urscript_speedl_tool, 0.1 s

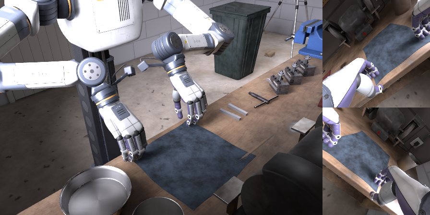R -100 475 566, -3 100 3, 72 4 -69, 28, tips 15 26 124, 21 69 126, 4 68 126, -12 69 122, -27 71 109. L 51 475 702, -2 100 3, -60 -4 80, 29, tips 15 -25 124, 21 -69 126, 4 -68 126, -12 -69 122, -28 -71 109. Base. Camera 1371, -3 52 85, 100 5 0

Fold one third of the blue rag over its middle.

speedl(in_tool([0.006, -0.049, 0.011, -0.57, -0.01, 0.05]), a=5) # right
rq_move(180) # right
set_thumb([0.000, 0.000, 0.000]) # right
set_index([0.000, 0.000, 0.000]) # right
set_middle([0.000, 0.000, 0.000]) # right
set_ring([0.000, 0.000, 0.000]) # right
set_little([0.000, 0.000, 0.000]) # right
speedl(in_tool([0.000, 0.047, 0.017, 0.51, 0.00, -0.02]), a=5) # left
rq_move(179) # left
set_thumb([0.000, 0.000, 0.000]) # left
set_index([0.000, 0.000, 0.000]) # left
set_middle([0.000, 0.000, 0.000]) # left
set_ring([0.000, 0.000, 0.000]) # left
set_little([0.000, 0.000, 0.000]) # left
set_base([0.000, 0.000, 0.00])
